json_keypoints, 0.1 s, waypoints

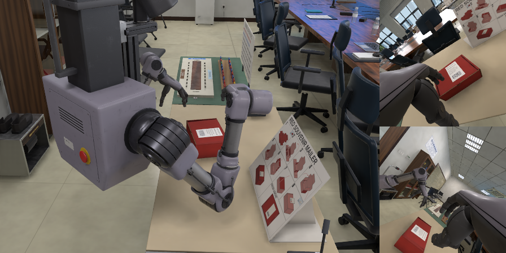R 469 -78 1131, 28 50 -82, 41 71 57, 50, tips 15 14 125, 23 79 125, 5 80 126, -14 79 122, -35 80 109. L 542 294 993, -4 2 -100, -83 56 5, 92, tips 15 7 124, 25 -100 125, 5 -100 125, -16 -101 122, -38 -96 106. Base. Camera -451 -788 1664, 63 62 -47, 70 -71 1
{"right": {"points": [435.4, -138.4, 1229.2, 454.7, -103.4, 1110.7, 483.3, -53.2, 1151.1], "thumb": [15.1, 13.9, 124.7], "index": [23.4, 79.0, 125.2], "middle": [5.0, 79.8, 125.6], "ring": [-13.7, 79.5, 121.9], "little": [-35.0, 80.0, 109.4]}, "left": {"points": [546.9, 290.7, 1113.0, 495.1, 324.9, 996.0, 588.1, 262.1, 990.4], "thumb": [15.1, 7.1, 124.1], "index": [25.4, -100.2, 125.5], "middle": [5.0, -100.2, 125.5], "ring": [-15.6, -100.7, 122.1], "little": [-38.5, -96.3, 106.2]}, "base": [0.0, 0.0, 0.000]}

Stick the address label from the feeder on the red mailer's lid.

{"right": {"points": [435.3, -139.8, 1228.3, 455.4, -103.5, 1110.3, 483.4, -53.7, 1151.4], "thumb": [15.2, 13.8, 124.8], "index": [23.5, 79.0, 125.1], "middle": [5.0, 79.6, 125.6], "ring": [-13.9, 79.3, 121.9], "little": [-34.8, 79.9, 109.4]}, "left": {"points": [545.8, 296.9, 1119.4, 493.7, 330.4, 1002.0, 587.7, 266.8, 997.1], "thumb": [15.2, 7.0, 124.1], "index": [25.1, -100.8, 125.5], "middle": [5.0, -100.1, 125.1], "ring": [-15.3, -100.9, 122.0], "little": [-38.4, -97.8, 105.4]}, "base": [0.7, 0.1, 0.000]}
